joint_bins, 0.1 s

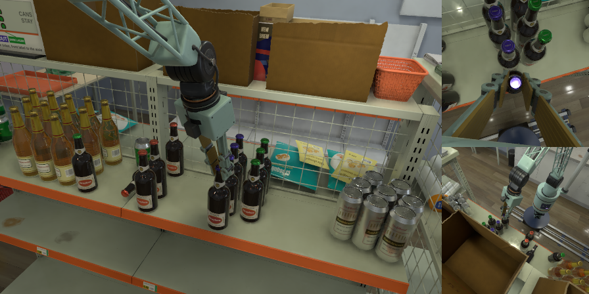R joints 40 15 110 -8 37 19, 569 -488 1187, 19 -26 -95, -81 -59 0, 29. Torso joints 91. Base. Camera -146 -315 1668, 85 -20 -49, -21 -98 4

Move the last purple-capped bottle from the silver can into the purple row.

128 128 128 128 128 128 2 128 128 128 128
